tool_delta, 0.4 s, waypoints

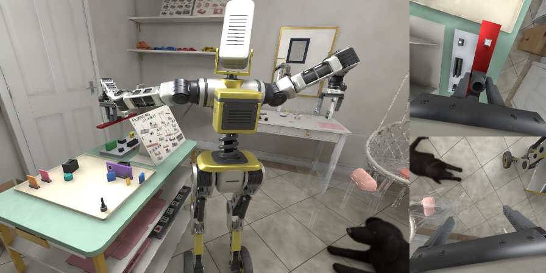R 747 222 1077, 0 100 0, -99 0 -13, 110. L -565 344 1107, 0 100 -1, -96 0 27, 35. Base. Camera 560, 2 37 93, 100 -4 0

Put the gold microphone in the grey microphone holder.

R500500500 L508487446500498503500 B500500500
